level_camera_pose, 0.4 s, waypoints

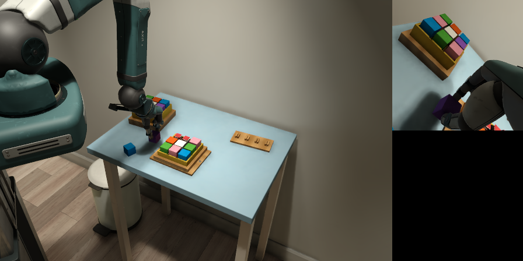R -133 685 929, 3 100 -1, 42 -1 91, 15, tips 15 25 125, 15 66 126, 6 43 69. Base. Camera 743, 1 59 81, 100 -2 0
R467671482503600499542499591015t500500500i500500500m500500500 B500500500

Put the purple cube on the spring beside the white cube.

R484661480509600496548499588001t500506499i501494499
